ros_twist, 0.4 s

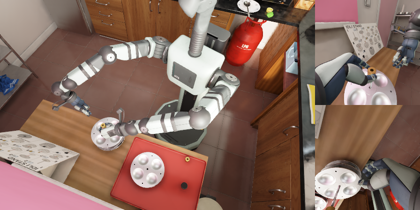R 583 -308 141, -5 88 -47, -23 -46 -86, 20, tips 13 23 105, 20 56 105, 5 56 105, -8 33 55. L 586 -168 179, -18 -74 -64, -97 22 1, 9, tips 14 -24 104, 13 -54 105, 5 -38 53, -8 -36 47. Base. Camera 707 274 1049, -39 -30 -87, -62 78 0

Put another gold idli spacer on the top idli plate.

right_twist: {linear: {x: 0.001, y: 0.000, z: 0.000}, angular: {x: 0.00, y: 0.00, z: 0.00}}
right_gripper: {position: 0.020}
right_thumb: {thumb_x: 0.000, thumb_y: 0.000, thumb_z: 0.000}
right_index: {index_x: 0.000, index_y: 0.000, index_z: 0.000}
right_middle: {middle_x: 0.000, middle_y: 0.000, middle_z: 0.000}
right_ring: {ring_x: 0.000, ring_y: 0.000, ring_z: 0.000}
left_twist: {linear: {x: -0.001, y: -0.001, z: -0.021}, angular: {x: 0.00, y: 0.00, z: 0.00}}
left_gripper: {position: 0.000}
left_thumb: {thumb_x: 0.000, thumb_y: 0.000, thumb_z: 0.000}
left_index: {index_x: 0.000, index_y: 0.000, index_z: 0.000}
left_middle: {middle_x: 0.000, middle_y: 0.000, middle_z: 0.000}
left_ring: {ring_x: 0.000, ring_y: 0.000, ring_z: 0.000}
cmd_vel: {linear: {x: 0.000, y: 0.000}, angular: {z: 0.000}}
